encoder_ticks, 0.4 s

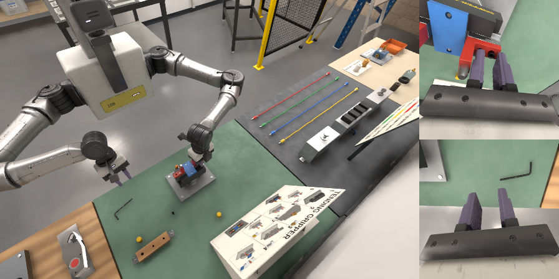R joints 96 49 -92 131 -104 84 74, 441 -168 180, 32 5 -94, 16 -99 0, 28. L joints 86 34 -87 100 -93 92 -107, 529 132 131, 0 0 -100, -13 99 0, 17. Torso joints 340. Base. Camera 893 -89 868, -47 34 -81, 59 81 0
3144,2602,996,3538,868,2999,2890,28,3025,2431,1062,3184,987,3092,833,17,340,0,0,2048

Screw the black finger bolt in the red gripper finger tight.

3142,2603,994,3539,864,2997,2891,28,3016,2451,1069,3206,982,3096,1457,13,342,0,0,2048
